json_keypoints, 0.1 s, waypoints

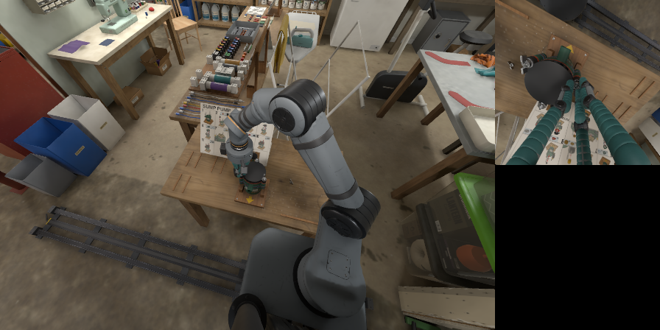R 397 319 214, -1 0 -100, -93 37 1, 15. Base. Head 15 57. Camera 7 186 914, 52 14 -84, 25 -97 0
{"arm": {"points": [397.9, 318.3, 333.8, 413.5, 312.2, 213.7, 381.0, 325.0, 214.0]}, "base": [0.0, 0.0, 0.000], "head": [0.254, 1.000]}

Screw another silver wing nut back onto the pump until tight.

{"arm": {"points": [399.4, 317.5, 334.0, 406.8, 310.6, 214.0, 391.3, 323.2, 214.0]}, "base": [0.0, 0.1, 0.000], "head": [0.248, 0.998]}
